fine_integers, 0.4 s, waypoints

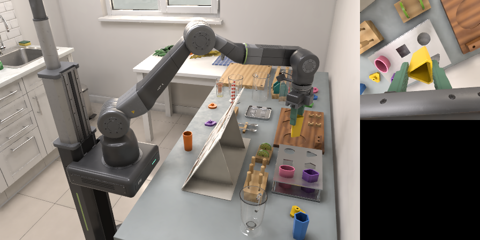R 702 234 1072, -1 0 -100, 42 91 0, 37. Base. Camera 695 -865 1685, -34 80 -50, 93 36 -6
70238,23400,107199,-6820,-30613,29,3726,0,0,0

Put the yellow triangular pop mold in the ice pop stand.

77337,24894,100205,-8106,-30375,-26,0,7,0,-3
